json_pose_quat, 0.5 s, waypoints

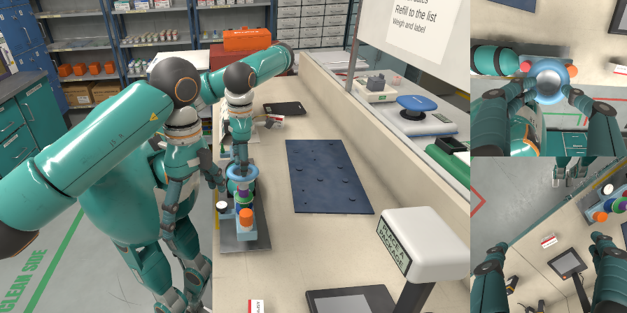R 383 -214 324, 0 0 -100, 0 100 0, 126, tips 0 -75 146, 12 74 147, -12 74 147. L 338 39 248, 1 -2 -100, 58 -81 3, 38, tips 0 29 145, 12 -26 146, -12 -26 146. Base. Camera 671 -517 694, -45 71 -54, 86 51 -5
{"right": {"position": [0.383, -0.214, 0.324], "rotation": [0.002, 0.000, -1.000, 0.001], "gripper": 0.126, "thumb": [0.000, -0.075, 0.146], "index": [0.012, 0.074, 0.147], "middle": [-0.012, 0.074, 0.147]}, "left": {"position": [0.338, 0.039, 0.248], "rotation": [0.013, 0.952, 0.307, 0.003], "gripper": 0.038, "thumb": [0.000, 0.029, 0.145], "index": [0.012, -0.026, 0.146], "middle": [-0.012, -0.026, 0.146]}, "base": [0.000, 0.000, 0.000]}

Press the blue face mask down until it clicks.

{"right": {"position": [0.384, -0.214, 0.324], "rotation": [0.000, -0.001, -1.000, -0.001]}, "left": {"position": [0.339, 0.039, 0.240], "rotation": [0.005, 0.952, 0.307, -0.006], "gripper": 0.045, "thumb": [0.000, 0.030, 0.146], "index": [0.012, -0.033, 0.149], "middle": [-0.012, -0.032, 0.148]}}
